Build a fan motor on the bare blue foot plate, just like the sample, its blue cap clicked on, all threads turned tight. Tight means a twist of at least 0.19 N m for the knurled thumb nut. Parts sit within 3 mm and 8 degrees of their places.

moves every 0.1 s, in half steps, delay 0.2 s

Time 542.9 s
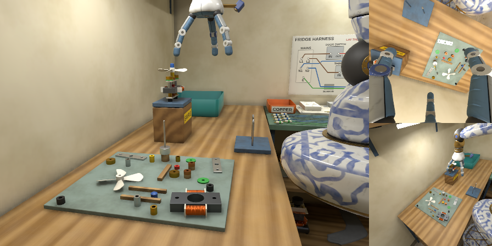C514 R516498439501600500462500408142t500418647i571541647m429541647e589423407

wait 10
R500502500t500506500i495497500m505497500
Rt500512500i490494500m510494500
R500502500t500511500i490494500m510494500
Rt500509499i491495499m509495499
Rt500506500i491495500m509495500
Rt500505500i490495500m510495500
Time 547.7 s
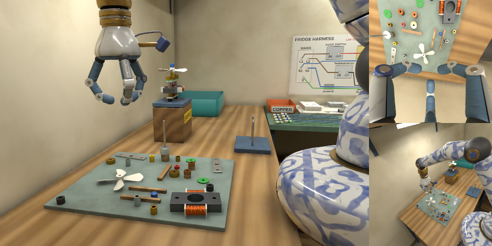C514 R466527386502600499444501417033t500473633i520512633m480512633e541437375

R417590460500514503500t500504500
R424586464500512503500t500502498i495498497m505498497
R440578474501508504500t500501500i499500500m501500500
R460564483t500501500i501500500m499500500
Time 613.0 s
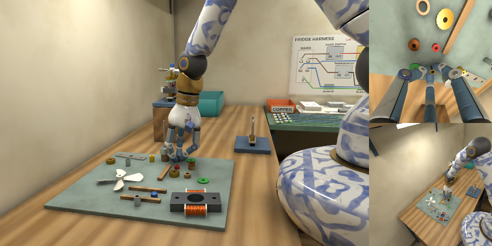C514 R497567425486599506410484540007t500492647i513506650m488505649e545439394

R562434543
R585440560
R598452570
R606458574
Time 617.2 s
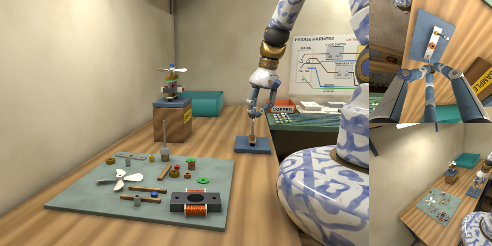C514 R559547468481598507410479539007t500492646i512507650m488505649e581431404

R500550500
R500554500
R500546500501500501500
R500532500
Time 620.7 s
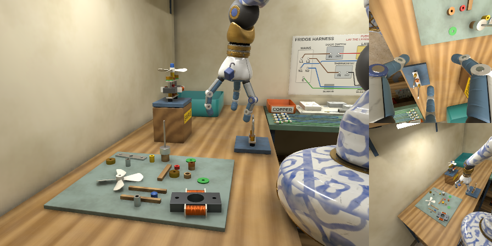C514 R530539429493599510440487579096t500444647i549528647m452528647e577423378

R441520377490544498500
R444518377490544498500
R448518376490544498500
R453522375490544501500
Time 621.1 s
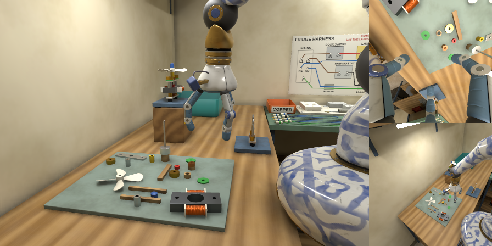C514 R517543403498600507469493595096t500444647i549528647m452528647e572423374

R458534384490538501500
R464546397492530500500
R476558427
R488560457497506503500
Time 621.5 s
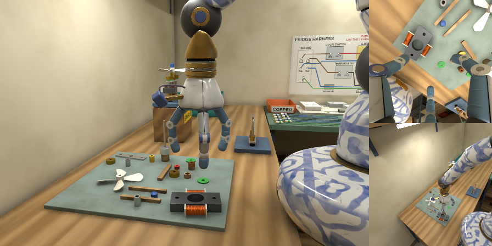C514 R507549377501600502499498600096t500444647i549528647m452528647e563425371

R495548480497502503500
R498530491
R499514499
hold
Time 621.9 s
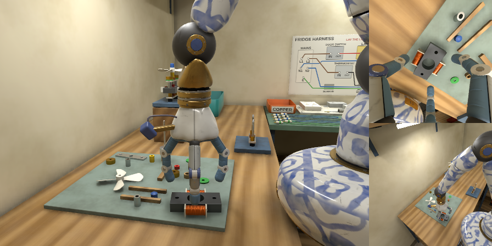C514 R505560368500600500504500600096t500444647i549528647m452528647e551430370

hold
hold
hold
R503516503
R506532503
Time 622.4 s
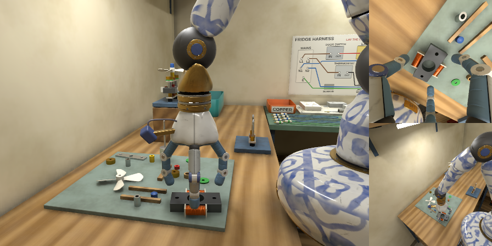C514 R505561368500600500504500600096t500444647i549528647m452528647e550431370

R504532502
R501524501
R500514500
hold
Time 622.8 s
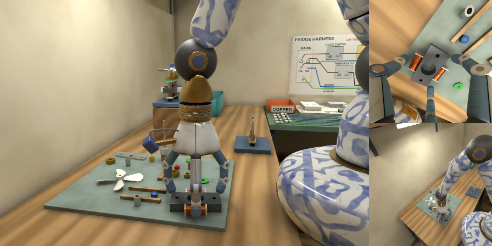C514 R505566368500600500504500600096t500444647i549528647m452528647e546433371

hold
hold
Rt500506500i496498500m504497500
hold
Rm504497500
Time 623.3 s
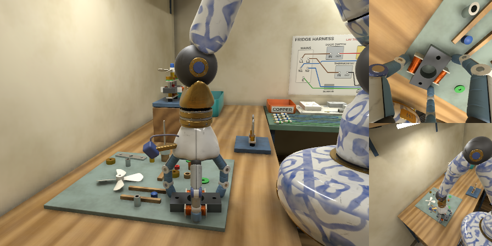C514 R505568368500600500504500600096t500444647i549528647m451528647e544434370

Rt500504500i496498500m504497500
Rt500499500i496498500m505497500
Rt500499500i496498500
Ri496498500m505498500
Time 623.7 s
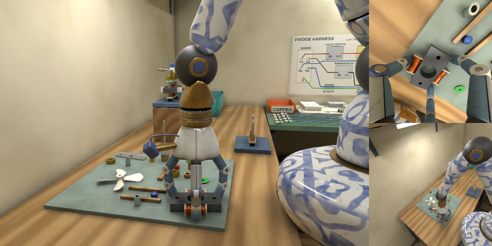C514 R505568368500600500504500600086t500449647i545526647m455525646e544434370

Ri496498500m505498500
Ri496497500m504498499
Ri496497499m504497498
Ri496497498m500500501
Ri496497497m499500501
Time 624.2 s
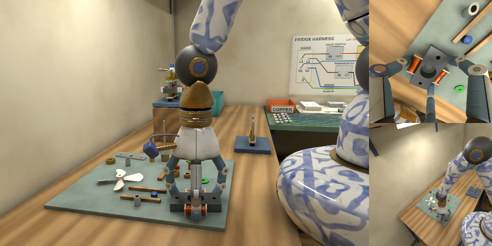C514 R505568368500600500504500600080t500448647i541524647m461523646e544434371

Ri495497495
Ri495496494
Ri495496494
Rt500508499i493494500m509494498
Rt500517498i487491499m519488495
Rt500524496i480487496m526484491
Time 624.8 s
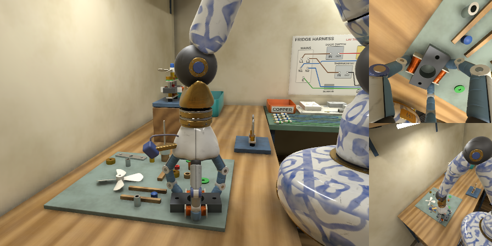C514 R505568368500600500504500600076t500448647i534521641m461523646e544434371

Ri483486495m519485494
Rt500525495i486485492m511485494
Ri488485492
Rt500523496i488484492m509484494
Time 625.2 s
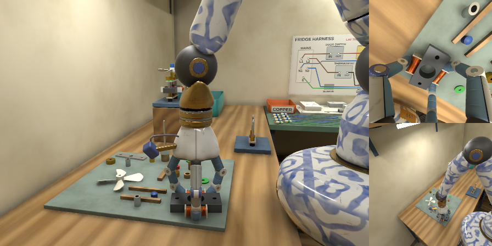C514 R505568368500600500504500600062t500449646i527520642m474520644e544434371

hold
R503490503i490483493m509483495
R504476507
R513458526500494500500
R526440552500480500500i492484494m508484495
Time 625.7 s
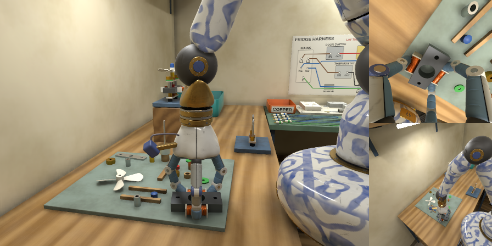C514 R506567369500600500504500600062t500449647i526519641m473519644e545433371

R539440575500468500500
R546452588501462499500
R550462595501458499500i493484494m507484495
R551464600501454499500
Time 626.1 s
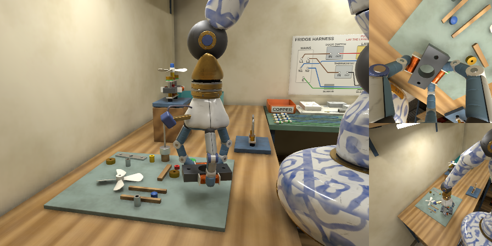C514 R512556381499600500486500599062t500448647i526518641m473518644e558428374

R553464601501454499500i494483495m506484496
R551466600501456499500
R551466597501456499500i495483495m505484495
R550464598501454499500
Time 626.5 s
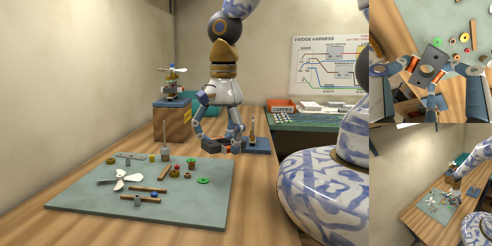C514 R523549403499600500454500589062t500447647i527518641m473518644e569424377

R551464600500454497500i495484495m504483495
R551466600500456497500
R553466598501456499500e516504529
R553466598501456499500t500526495m503484496
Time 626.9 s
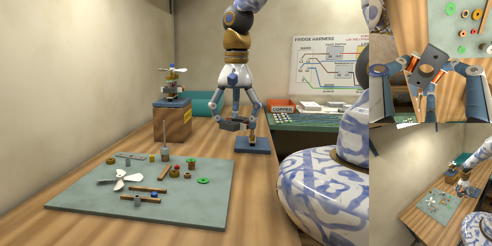C514 R534542424500600499426500568062t500447647i527517641m473517644e575424380

R551466600501456499500
R549468597501456499500
R546476588501462499500
R539490575501474499500
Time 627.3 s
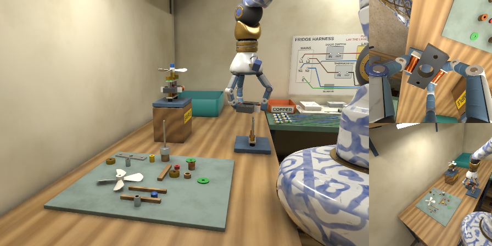C514 R545535445500600499408500540062t500446646i527517641m472517644e578425387

R528504553501486499500
R517510530
R508508514
hold
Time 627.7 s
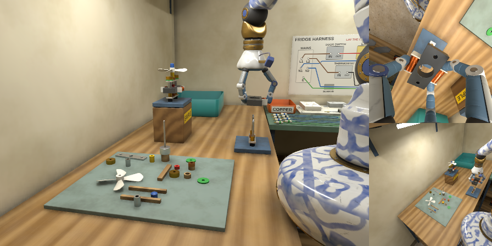C514 R553535460500600499403500523062t500446646i527517641m472516644e579428396

hold
hold
hold
hold
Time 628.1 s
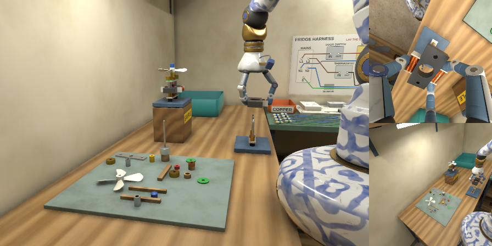C514 R553536461500600499403500523062t500446646i527517641m472516644e579428397

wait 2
R499506499501500499500
R497518500500498497500
R497530500500498497500
R497534500500500497500
R499526499500500497500
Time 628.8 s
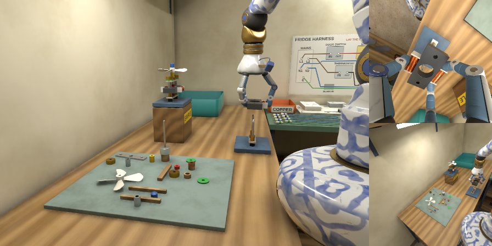C514 R553538461501600500403501523062t500446646i527517641m472516644e578429398

R500514500
R501504499
hold
hold
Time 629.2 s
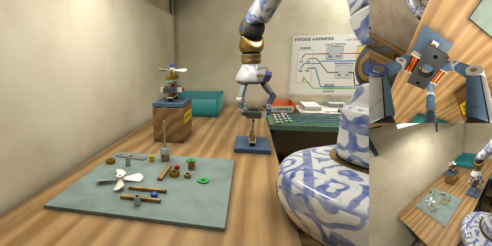C514 R553544461503600500403503522062t500446646i527517641m472516644e576431402

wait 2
R500500500
R500504500
R500506500
R499508499
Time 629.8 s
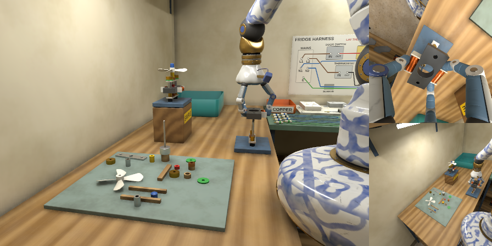C514 R553545461502600500403502522062t500446646i527517641m472516644e576431402

R499508499
R500508500
hold
hold
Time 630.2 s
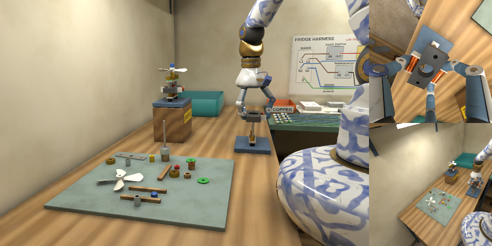C514 R552547461502600500403502522062t500446646i527517641m472516644e576432403

R501496499
hold
hold
R500504500
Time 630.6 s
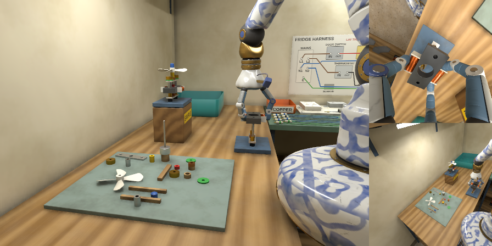C514 R553548461502600500403502522062t500446646i527517641m472516644e576432404

R500518500i496485496m503485497
R500530500
R500538500
R500534500
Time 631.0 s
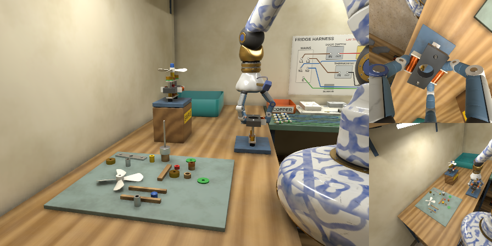C514 R553552461502600500403502522062t500446646i527517641m472516644e575433405

R500524500
R500510500
hold
hold
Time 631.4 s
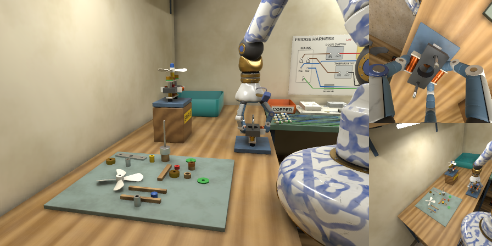C514 R553559461502600500403502522062t500446646i527517641m472516644e574436410

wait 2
R500500500t500518498i495493498m504493498
R500502500t500504500i499498500m501498500
R500498500t500499500i501500501m499500501
Rt500498500i501500502
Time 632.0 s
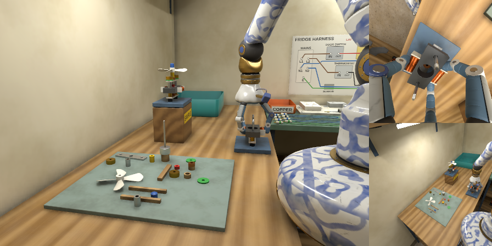C514 R553559461502600500403502522063t500446646i527517641m472517644e573436410

R501496499t500498500i502500503m498500501
R501496499t500498500i502500504m497501501
R500496500t500494500i511505505m488506502
R500494500t500493500i523511503m479511501
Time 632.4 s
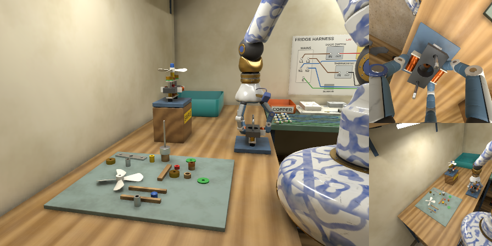C514 R553559461502600500403502522067t500443646i528519644m471518646e573436410

R499488499t500496500
R499482499t500501500i512506499m489506499
R500480500t500504500
R501480501t500504500
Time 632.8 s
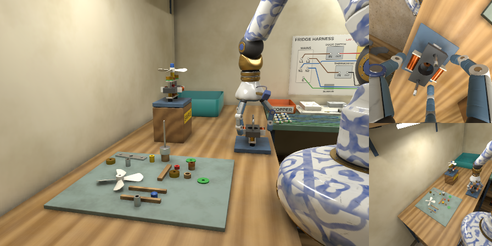C514 R552557460503600500403503522100t500437646i548528648m452528647e574435409

R500488500
hold
hold
hold
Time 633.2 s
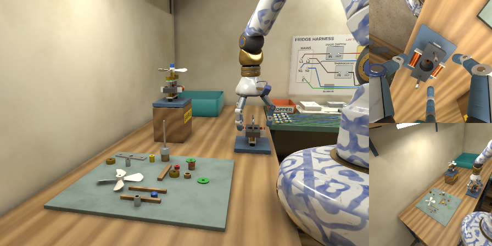C514 R553554460503600500403503522100t500441646i550529647m450529647e574434407

R499484499t500503500i498499500m502498500
R490466495t500508500i493496500m507496500
R462452486t500512500i490494500m511494500
R432448473i490494499m511494499
R405458459t500506500i490494494m510494494
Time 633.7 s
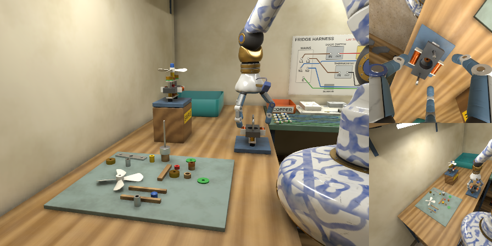C514 R552550460503600500403502522095t500445646i548528647m452528647e575432405

R389472453500500503500t500507496i490494490m510494490
R383482447t500510492i489494488m511493488
R385484443t500511488i490494491m510494491
R385484440500498503500t500512490i490494495m510495495
